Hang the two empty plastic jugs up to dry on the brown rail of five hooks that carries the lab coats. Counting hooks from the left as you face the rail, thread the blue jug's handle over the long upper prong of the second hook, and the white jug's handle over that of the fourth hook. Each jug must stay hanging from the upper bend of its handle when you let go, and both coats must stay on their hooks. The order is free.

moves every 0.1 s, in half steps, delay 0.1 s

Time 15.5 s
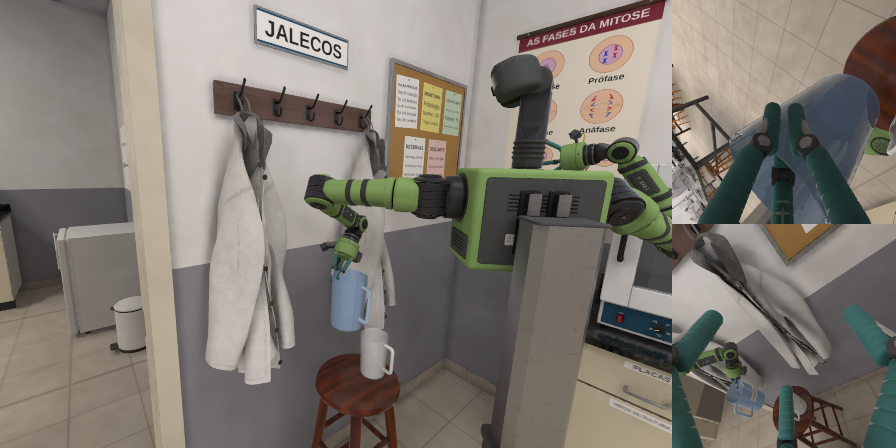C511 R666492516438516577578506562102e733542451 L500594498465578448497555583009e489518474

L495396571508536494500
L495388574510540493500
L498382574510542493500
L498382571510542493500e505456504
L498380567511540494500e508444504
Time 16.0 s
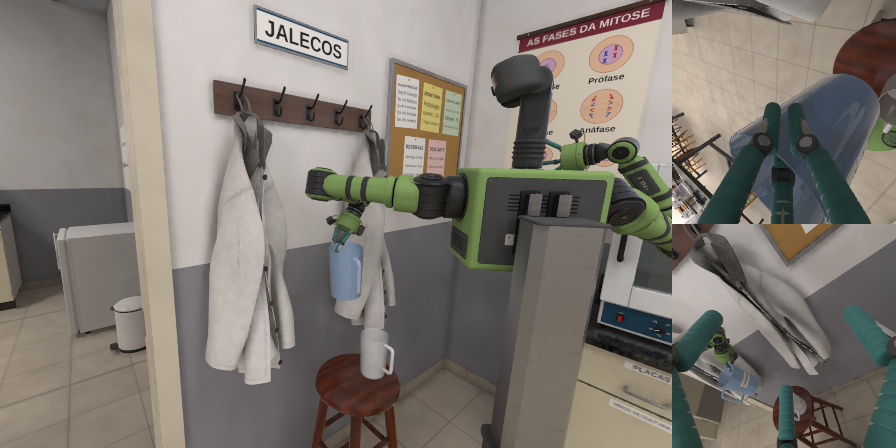C511 R666492516438516577578506562102e733542451 L499572513457583464524549584009e489513474

L498378564511540494500e510438503
L502374559512540496500e512438503
L504374555510542497500e514434499
L504372549509542498500e516436498
L504370545509540498500e519434496
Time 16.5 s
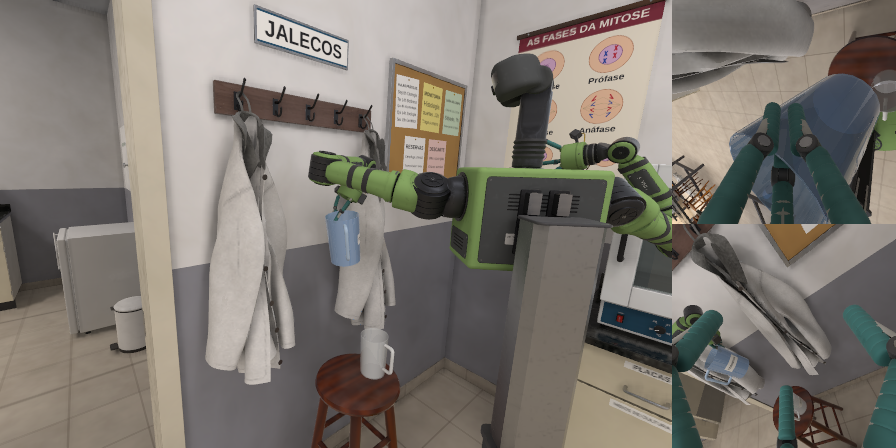C511 R666492516438516577578506562102e733542451 L499545527453587485551540576009e491500475

L506366541507538500500e522434496
L508366537507538502500e525434494
L510364530505538504500e528434494
L511366524506536505500e530436493
L513364520506534505500e534436492
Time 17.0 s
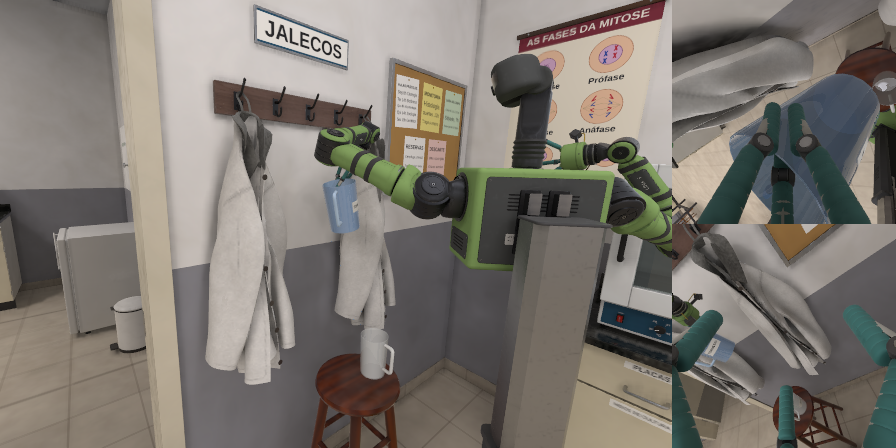C511 R666492516438516577578506562102e733542451 L500517536451587505571537560009e496486474

L513364518506534508500e537436492
L512362513506534508500e540438490
L513362510504534509500e543440490
L512362506504534509500e546442491
L512362503506534511500e550444493
